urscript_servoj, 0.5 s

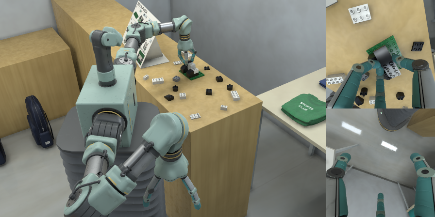R joints 169 81 -131 117 -136 164 117, 278 -440 1246, 0 0 -100, 89 46 0, 142, tips 0 -82 147, 71 41 147, -71 41 147. L joints 73 93 -76 70 -119 103 -21, 311 719 1018, 4 0 -100, 83 56 4, 18, tips 0 37 146, 5 -5 144, -5 -5 144. Torso joints 436. Base. Camera 328 -1118 2048, -7 80 -59, 100 5 -5
servoj([2.9571, 1.4069, -2.2784, 2.0454, -2.3681, 2.8682, 2.0499]) # right
rq_move(0) # right
set_thumb([0.000, -0.082, 0.147]) # right
set_index([0.071, 0.041, 0.147]) # right
set_middle([-0.071, 0.041, 0.147]) # right
servoj([1.2819, 1.6178, -1.3275, 1.2153, -2.0852, 1.7993, -0.3670]) # left
rq_move(223) # left
set_thumb([0.000, 0.037, 0.146]) # left
set_index([0.005, -0.005, 0.144]) # left
set_middle([-0.005, -0.005, 0.144]) # left
set_torso([0.436])
set_base([0.000, 0.000, 0.0000])

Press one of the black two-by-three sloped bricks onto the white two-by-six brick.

servoj([2.9524, 1.4054, -2.2739, 2.0460, -2.3647, 2.8653, 2.0543]) # right
servoj([1.2670, 1.6039, -1.3424, 1.1904, -2.0666, 1.7825, -0.3728]) # left
rq_move(218) # left
set_thumb([0.000, 0.013, 0.138]) # left
set_index([-0.018, 0.010, 0.125]) # left
set_middle([0.018, 0.011, 0.125]) # left
set_base([0.000, 0.000, -0.0003])
